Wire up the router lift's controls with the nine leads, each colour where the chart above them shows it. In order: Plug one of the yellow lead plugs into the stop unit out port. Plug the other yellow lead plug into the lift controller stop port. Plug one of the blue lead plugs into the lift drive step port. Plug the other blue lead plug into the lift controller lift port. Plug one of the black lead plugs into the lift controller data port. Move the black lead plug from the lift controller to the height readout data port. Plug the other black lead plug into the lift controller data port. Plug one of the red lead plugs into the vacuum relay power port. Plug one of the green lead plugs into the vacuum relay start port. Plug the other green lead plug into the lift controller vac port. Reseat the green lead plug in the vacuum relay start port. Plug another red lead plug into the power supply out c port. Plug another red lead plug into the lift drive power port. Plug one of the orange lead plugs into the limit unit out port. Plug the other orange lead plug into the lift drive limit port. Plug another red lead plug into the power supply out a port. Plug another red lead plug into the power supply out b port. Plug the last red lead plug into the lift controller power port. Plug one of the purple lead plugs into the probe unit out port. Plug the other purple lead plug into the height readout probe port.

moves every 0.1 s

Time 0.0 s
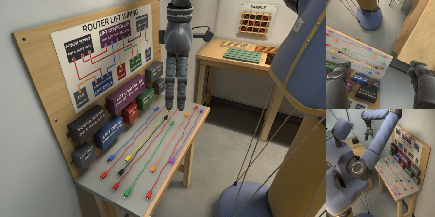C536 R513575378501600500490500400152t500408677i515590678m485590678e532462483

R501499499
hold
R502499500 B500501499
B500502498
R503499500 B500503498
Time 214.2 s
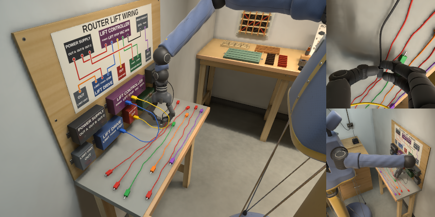C536 R501684474501598479599497489005t500484659i515509663m485515661e574537545

R495472503500517499500e509490507
R495471502500518499500
R495472501500518500500t500526481i500473481
R496476502499519500500
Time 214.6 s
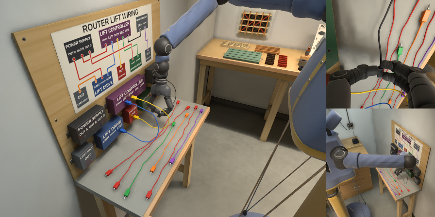C536 R499673476496598479593496464005t500484659i515509663m485515661e578532548

R495476502499519500500
R495478502499519499500
R496479501500519499500e507494504
R497481501500519500500
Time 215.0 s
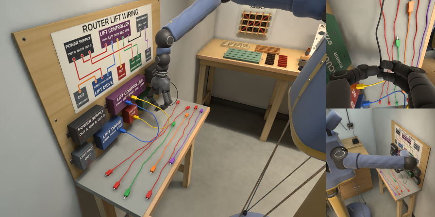C536 R496664477491598480579495439005t500484659i515509664m485515661e583530551

R496482501500519500500
R496482501499519500500
R497484500499519500500
R497485500500519500500
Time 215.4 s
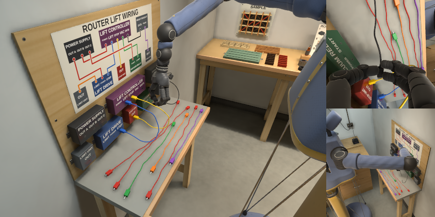C536 R494657478486597482559494420005t500485659i515509664m485515661e587529553

R497486500500519500500
R497486500499519500500e503497501
R498486501499519500500
R498487501500519500500
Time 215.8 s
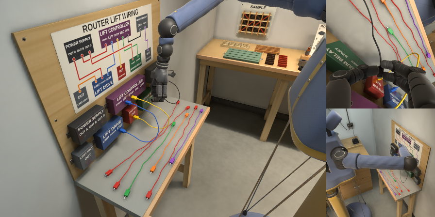C536 R493652479481597486534493406005t500485659i515509664m485515661e588527554

R498488500500519500500
R497488499500519500500
R498488499500519500500e500498500
R498489499499519500500e497497498
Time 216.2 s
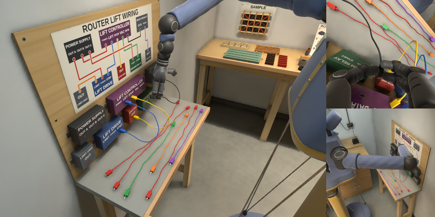C536 R492647480478597491507493401005t500485659i515509664m485515661e588527554

R498489500500519500500t500526481i500473480m500476485
R498490499500519501500
R498490499500519501500
R498490499499519500500
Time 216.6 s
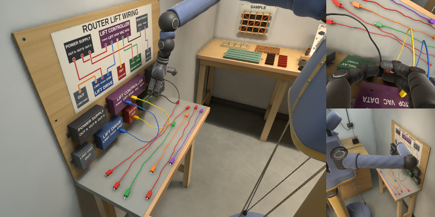C536 R491643480476597497479492403005t500485659i515509664m485515661e586526553

R497490500500518500500
R494492501500515500500e492497495
R490494503500511500500e492497495
R489497504500506500500
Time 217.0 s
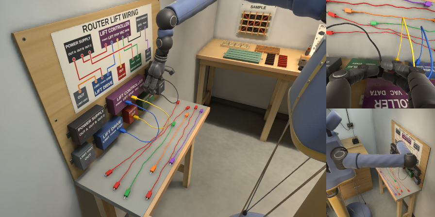C536 R488641482476597502458491410005t500485659i515509664m485515661e583524551

R491499504
hold
hold
hold
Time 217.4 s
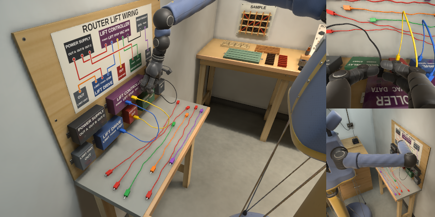C536 R485641483476597502456491411005t500485659i515509664m485515661e582524550

R500498498
R500498498
hold
hold
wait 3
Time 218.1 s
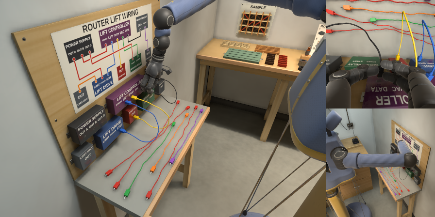C536 R485641483476597502456491410005t500485659i515509664m485515662e582524550

hold
hold
hold
hold
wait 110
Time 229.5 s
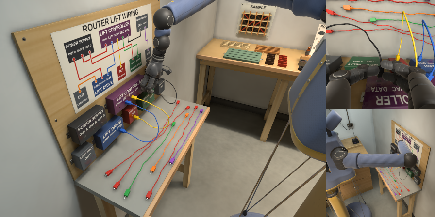C536 R485641483476597502456491410004t500485659i515509664m485515662e582524550

R498498501498500500500
R496497504495500499500
R495498505
R495498504498500500500
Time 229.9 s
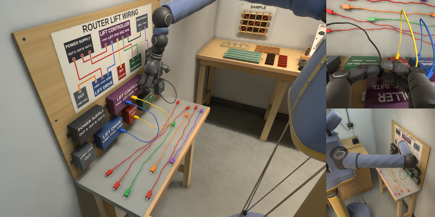C536 R483640485477597498456487411004t500485659i515509664m485515662e584525551

R494499502
R494498502
R493498502500500500500
R492499503
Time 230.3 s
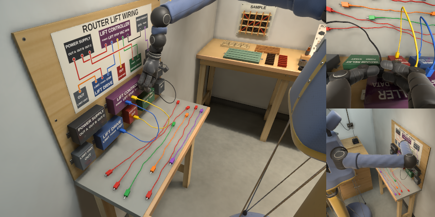C536 R481640486477597497457487411004t500485659i515509664m485515662e584526551

R490499504
R491499504
R490499504
hold
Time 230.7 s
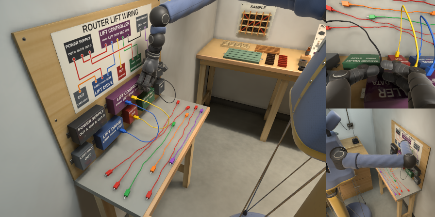C536 R481640486478597496457487411005t500485659i515509664m485515662e583526551

R493500503
R496500501
R498500500
R500500499e502498501
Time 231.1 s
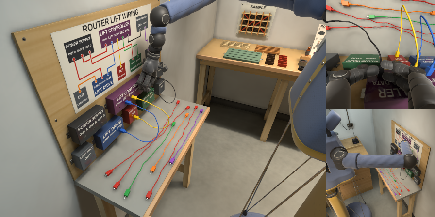C536 R481640486477597496457487411005t500485659i515509664m485515662e583526551

R500500499
hold
R500499499
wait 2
Rt500524483i500476483m500478486
Rt500512492i500491490m500489492
R500500499t500497500i500508496m500502497
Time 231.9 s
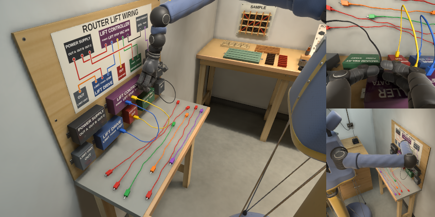C536 R481640486477597497457487411005t500485659i515509664m485515662e583525551

Rt500491501i500513496m500507498
Rt500489502i500514497m500508499
Rt500491500i500509499
Rt500497499i500503500m500503500
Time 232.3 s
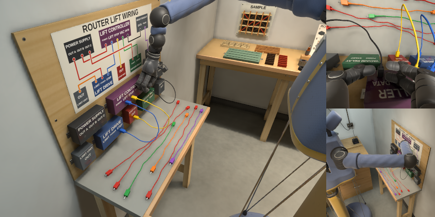C536 R481640486477597497456487411025t500475659i515523659m485523660e583525551

Rt500501499
Rm500499500
R500498499
hold
hold
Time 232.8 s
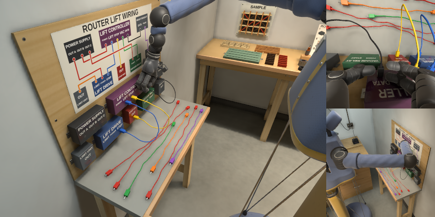C536 R480640486477597497456487411024t500476658i515523660m485522660e583525551

R501497498
R502493498
R506488501500501500500
R511484506500503500500
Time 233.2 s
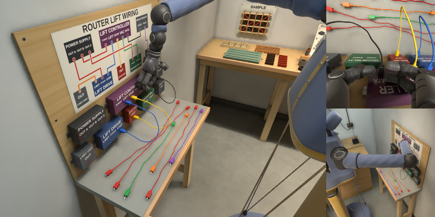C536 R482637487477597497455487411024t500476658i515523660m485522660e584524552

R520484514501508500500
R529488523501514499500
R536491530501517499500e532495516
R538493532502518499500
